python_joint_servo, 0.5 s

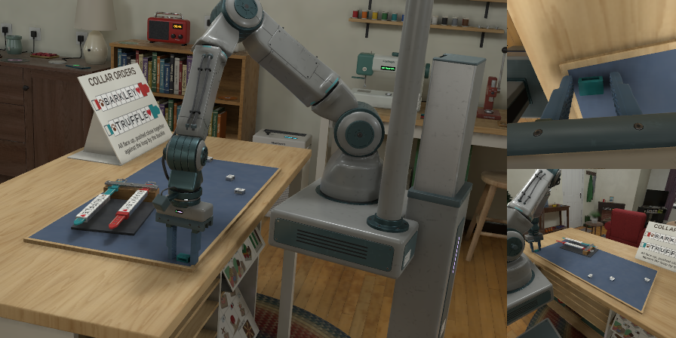R joints -23 48 44 118 -55 38 9, 280 371 23, 0 -1 -100, 100 8 0, 42. Torso joints 516. Camera -403 1466 601, 42 -86 -28, -89 -45 6
arm.servo_j([-0.396, 0.835, 0.766, 2.059, -0.958, 0.667, 0.164])
arm.gripper.move(0.042)
torso.move(0.516)

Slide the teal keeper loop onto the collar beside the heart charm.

arm.servo_j([-0.401, 0.837, 0.760, 2.060, -0.963, 0.661, 0.169])
arm.gripper.move(0.020)
